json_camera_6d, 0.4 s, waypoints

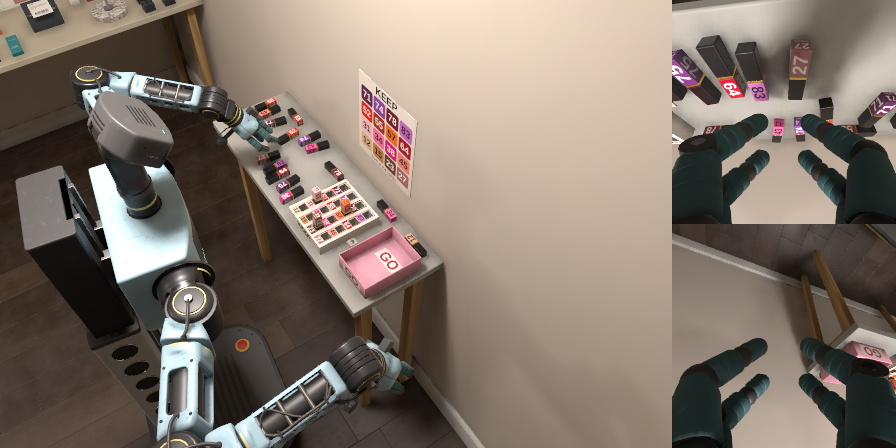R 101 278 1106, 32 25 92, -80 -45 40, 27, tips 19 -22 131, 19 21 131, -19 21 131, -19 -21 131. L -200 -246 1653, 54 31 78, -43 -70 57, 27, tips 19 22 131, 19 -21 131, -19 -21 131, -19 21 131. Base. Camera 1228, -4 -62 -78
{"right": {"position": [0.101, 0.278, 1.106], "rotation": [-0.513, 0.857, -0.058, -0.798, -0.451, 0.399], "gripper": 0.027, "thumb": [0.019, -0.022, 0.131], "index": [0.019, 0.021, 0.131], "middle": [-0.019, 0.021, 0.131], "ring": [-0.019, -0.021, 0.131]}, "left": {"position": [-0.200, -0.246, 1.653], "rotation": [-0.724, 0.647, 0.239, -0.432, -0.695, 0.574], "gripper": 0.027, "thumb": [0.019, 0.022, 0.131], "index": [0.019, -0.021, 0.131], "middle": [-0.019, -0.021, 0.131], "ring": [-0.019, 0.021, 0.131]}, "base": [0.000, 0.000, 0.000]}

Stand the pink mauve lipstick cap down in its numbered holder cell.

{"right": {"position": [0.102, 0.279, 1.106], "rotation": [-0.513, 0.856, -0.058, -0.798, -0.451, 0.399], "gripper": 0.027, "thumb": [0.019, -0.022, 0.131], "index": [0.019, 0.021, 0.131], "middle": [-0.019, 0.021, 0.131], "ring": [-0.019, -0.021, 0.131]}, "left": {"position": [-0.226, -0.234, 1.679], "rotation": [-0.712, 0.648, 0.270, -0.422, -0.702, 0.574], "gripper": 0.028, "thumb": [0.019, 0.021, 0.131], "index": [0.019, -0.022, 0.131], "middle": [-0.019, -0.022, 0.131], "ring": [-0.019, 0.021, 0.131]}, "base": [0.000, 0.000, 0.000]}
